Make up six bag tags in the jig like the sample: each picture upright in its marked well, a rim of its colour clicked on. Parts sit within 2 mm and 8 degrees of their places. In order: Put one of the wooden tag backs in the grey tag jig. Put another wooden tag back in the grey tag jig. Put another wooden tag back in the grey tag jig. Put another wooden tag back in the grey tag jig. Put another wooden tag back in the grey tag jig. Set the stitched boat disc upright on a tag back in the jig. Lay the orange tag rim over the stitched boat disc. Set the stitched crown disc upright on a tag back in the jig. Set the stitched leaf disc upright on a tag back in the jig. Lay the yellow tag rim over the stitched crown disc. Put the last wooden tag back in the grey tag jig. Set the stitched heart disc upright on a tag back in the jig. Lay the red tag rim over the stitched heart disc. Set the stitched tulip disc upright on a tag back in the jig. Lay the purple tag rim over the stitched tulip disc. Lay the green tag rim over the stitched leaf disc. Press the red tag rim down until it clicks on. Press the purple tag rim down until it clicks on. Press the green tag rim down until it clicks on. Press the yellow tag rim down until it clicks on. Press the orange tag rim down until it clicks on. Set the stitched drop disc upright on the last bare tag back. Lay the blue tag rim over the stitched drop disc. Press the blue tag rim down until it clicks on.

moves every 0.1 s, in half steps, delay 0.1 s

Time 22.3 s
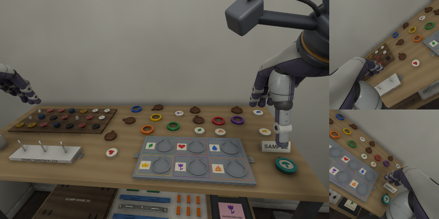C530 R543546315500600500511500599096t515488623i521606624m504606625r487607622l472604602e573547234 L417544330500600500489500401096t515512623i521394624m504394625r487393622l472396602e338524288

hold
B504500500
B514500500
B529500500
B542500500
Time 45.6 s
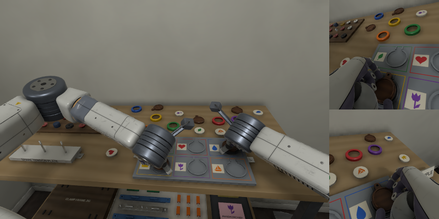C530 R549611366474590535580500560029t516517607i516578608m506544567r490541559l479540554e584567263 L491610351522597514554500416029t516483607i517423608m506456566r490459559l478459553e421551355

R500506500 L499506498
R499504498 L499506498
R500502500
R500502500
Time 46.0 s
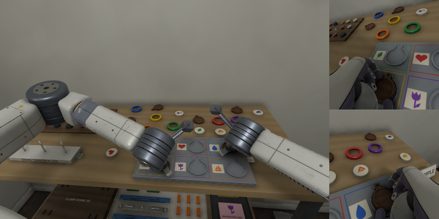C530 R549612366474590535580500560029t516517607i516578608m506544567r490541559l479540554e584567263 L491611350522597514554500416029t516483607i517423608m506456566r490459559l478459553e421552356

L500500500500498500500
hold
hold
R500500500t499502500i501496499r500501500 L500498500t500498500i500504499
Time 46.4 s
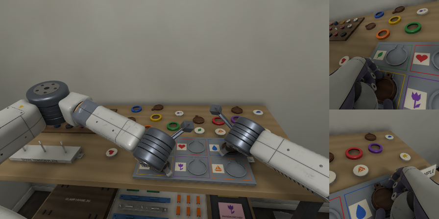C530 R549612366474590535580500560029t516517607i516578608m506544567r490541559l479540554e584567263 L491611350522597514555500417029t516483607i517423608m506456566r490459559l478459553e421552356

R500498500t500501500i500499500 L500496500t500499500i500501500
R500488500t500499500i500501502r500499500 L500486500t500501500i500499500
R501476502t500498501i499502504r500499500 L500476504t499503502i499496503
R506460513i499502503 L498464520502500499500e488458499
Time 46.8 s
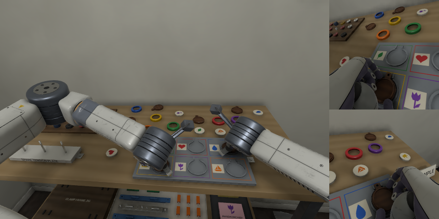C530 R549610366474590535580500560030t516517607i516578609m506544567r490540559l479540554e584566263 L491609350522597514555500417030t516484607i516423608m506456566r490459559l478459553e420551356

R512452527500502500500t500497502i500500499m500499503r500500502l500500502 L496460541503498497500i499498501m500501503r500500502l500501502e480446498
R518466547500504500500i500500498m500499505r500500504 L495472568504498494500t500501500m500501505r500501505l500501504e467464504
R525488561499506498500m500500505 L492490591504496494500i500501499m500500506e458488510
R528500569499506498500m500500504r499501503l500500502 L492500602504496494500m500500505r500501504l501501504
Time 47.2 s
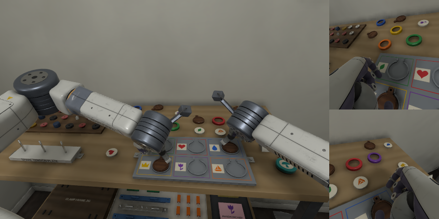C530 R552603373475590535581500558033t516514609i515579610m506543570r491540562l478540555e583565270 L490603361524596517556500417033t516487609i515420610m506457570r490459562l478460556e414544356

R530500568500506500500m500500503r500500502e485494550 L493502604506496493500r500500502
R531498565500506500500r500500502l500500502e482496549 L492500602507498490500r500500502
R530498563499508498500r500500502l500500502e479500551 L492500602507498490500t500499500e472520510
R528502564499506498500e477502552 L491500600506496493500
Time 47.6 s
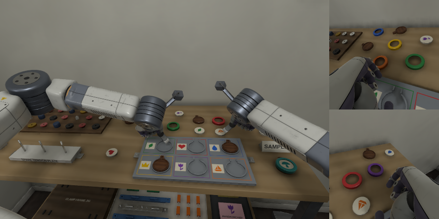C530 R559602388477591535584500555033t516513609i515579610m506543574r490540565l478540557e579565281 L489602383529593521558500419033t516487609i515420610m506457574r490460566l479461559e407546358

R530502568500506500500e476500550 L492504602506496493500
R529500566500506500500l500499501 L494500601506496493500
R529498566501506497500 L492502602506496493500
R527498567501506497500 L492498602508496492500
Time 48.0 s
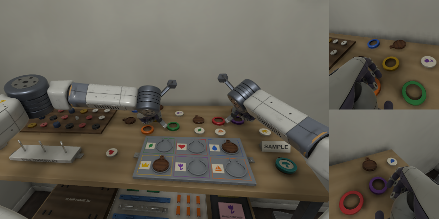C530 R565603402478591535586500551033t516513609i515579610m506543574r490541566l478540559e573565292 L487603405533591525560500420033t516486609i515420610m506457574r490460566l479461559e406550359

R529500566500508500500l501500500 L491500600507496490500e507516501
R529500566500508500500 L492502602507496490500e513514499
R529500566499506498500 L494502601506496493500e524518496
R529504566501506497500 L493506599506496493500e537522495
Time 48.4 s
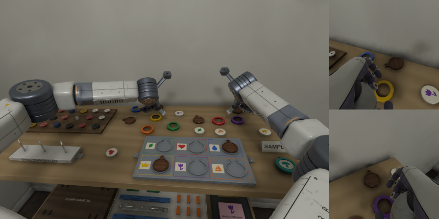C530 R571603416480591536588501547033t516513609i515579610m506543574r490541566l479540559e563564305 L485603427537588529563500422033t516486609i515420610m506457574r490460566l479461559e409553359

R528510564502506499500 L494514596508496492500
R523520553502506499500 L496522580
R517526538499504498500 L499528557505498496500
R509520520 L500520530
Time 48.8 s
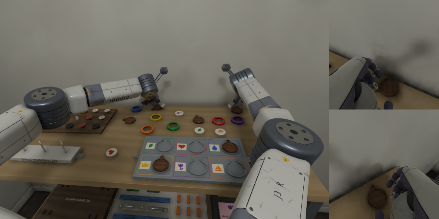C530 R577606428482591536590500544033t516513609i515579610m506543574r490541566l479540559e548565318 L484606446539586533564500423033t516486609i515420610m506457574r490460566l479461559e418560357

R503506507
R502500499502502499500
hold
hold
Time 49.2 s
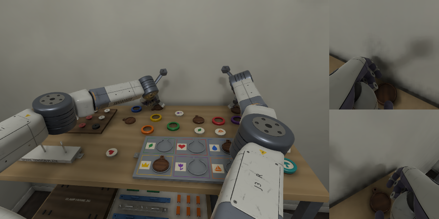C530 R577608430483591537590500543033t516513609i515579610m506543574r490541566l479540559e546565320 L484607448540585534565500424033t516486609i515420610m506457574r490460566l479461559e419561357

hold
hold
R502508504511500506500 L502506504500492500500
R503516507522500510500 L502514505500486500500
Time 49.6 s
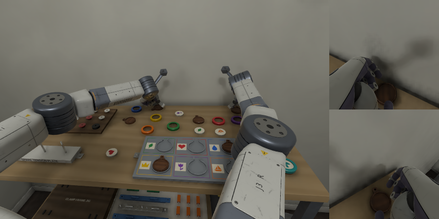C530 R577608430482591537590500543033t516513609i515579610m506543574r490541566l479540559e547566319 L484608449540585535565500424033t516486609i515420610m506457574r490460566l479461559e421561356

R504524505517500510500 L505524502500488500500
R501528502 L503526501
R496522502 L498524501
R498516501 L496518502
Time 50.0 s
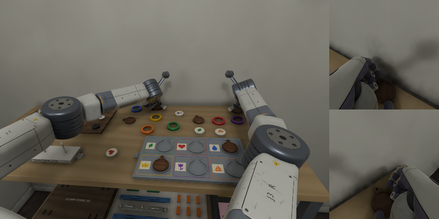C530 R578613431478586546590500543033t516513609i515579610m506543574r490541566l479540559e550570316 L484612449538585537570500429033t516486609i515420610m506457574r490460566l479461559e425565354

R502508499
hold
L502500499
hold
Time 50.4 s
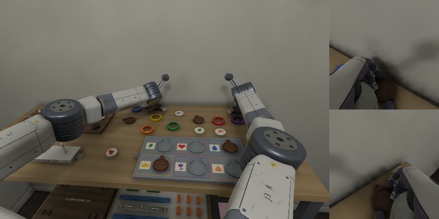C530 R578614431478586546590500543033t516513609i515579610m506543574r490541566l479540559e550571316 L484614449538585537570500429033t516486609i515420610m506457574r490460566l479461559e426566354

hold
hold
Rt501505497i501495498 Lt501495498i501505498
hold
hold
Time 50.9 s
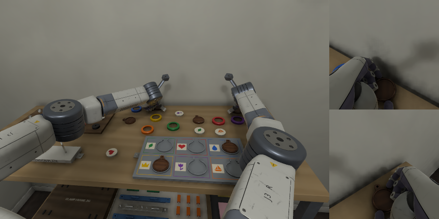C530 R578614431478586546590500543029t516516608i516577608m506543574r490541566l479540559e550571316 L484614449538585537570500429029t516484608i516423609m506457574r490460566l479461559e426566354

Rt500506499i501495499 Lt499500500i500499500
Ri501495500 Lt499498500i500502500m500500498r500500498l500500498
Rt500501500i500498500 Lm500500497r500500497
Rt500503499i500496498m500500497r500500498l500500498 Lm500500497l501500497
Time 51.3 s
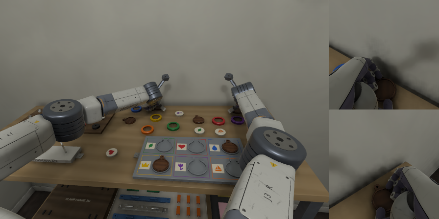C530 R578614431478586546590500543026t516518607i517575608m506543574r490541566l479540559e550571316 L484614449538585537570500429029t516483608i516423608m506457573r490460565l479461558e426566354

Rr500500497 Li500502499m500500497r500500497
R500494500t500504499m500500497l500500497 L500494500m500500497r500500497l501499498
R500482500m500500497r500500497 L500482500m500500497l500499498
R496464491m500500497r500500497l500500498e522480486 L503464492500508500500m500500497r500499498
